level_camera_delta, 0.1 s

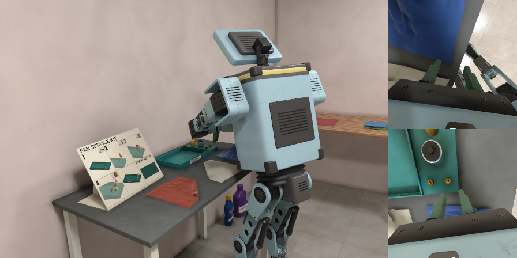R 117 555 1950, -16 98 11, 45 -3 89, 31. L 306 570 1696, -1 100 0, 83 1 -55, 55. Base. Camera 635, -1 24 97, 100 4 0

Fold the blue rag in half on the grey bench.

R533502490500481497500 L500500500 B500500500
